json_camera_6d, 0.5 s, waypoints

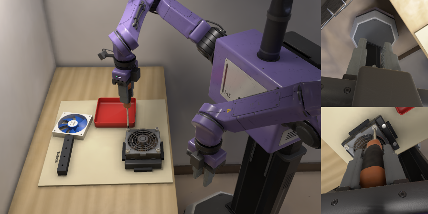R -114 -37 1166, -2 77 64, 35 -59 73, 30. L 118 195 967, -2 77 64, -68 -48 56, 27. Camera 948, 2 -77 -64
{"right": {"position": [-0.114, -0.037, 1.166], "rotation": [-0.936, -0.239, 0.260, 0.352, -0.590, 0.727], "gripper": 0.030}, "left": {"position": [0.118, 0.195, 0.967], "rotation": [-0.736, 0.421, -0.530, -0.677, -0.481, 0.558], "gripper": 0.027}}

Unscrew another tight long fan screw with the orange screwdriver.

{"right": {"position": [-0.114, -0.036, 1.168], "rotation": [-0.601, 0.503, -0.621, -0.799, -0.393, 0.455], "gripper": 0.020}, "left": {"position": [0.118, 0.195, 0.967], "rotation": [-0.735, 0.422, -0.531, -0.678, -0.480, 0.557], "gripper": 0.027}}
